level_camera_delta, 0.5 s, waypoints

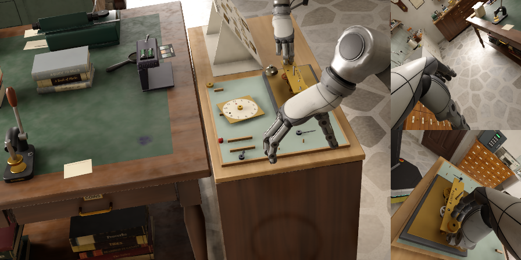R 193 1074 1788, -1 100 0, -9 0 -100, 34, tips 14 25 134, 25 76 135, 7 76 135, -11 44 71. L 117 738 891, 0 100 0, 100 0 10, 104, tips 9 10 133, 25 -112 135, 6 -113 135, -11 -113 131. Base. Camera 1172, -8 60 79, 99 13 0

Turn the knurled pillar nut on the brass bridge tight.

R500500500500495499498t500502500m500498500r500500500 L501499500500500500500 B500500500
